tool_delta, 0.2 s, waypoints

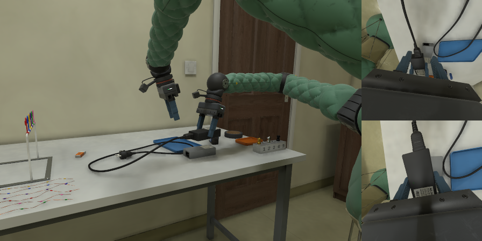R 97 209 921, -26 94 -22, -63 1 77, 58. L -24 133 873, 27 96 7, -29 1 96, 50. Camera 314, 0 17 99, 100 0 0

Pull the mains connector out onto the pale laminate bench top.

R501527491499501500490 L488505505494498481500
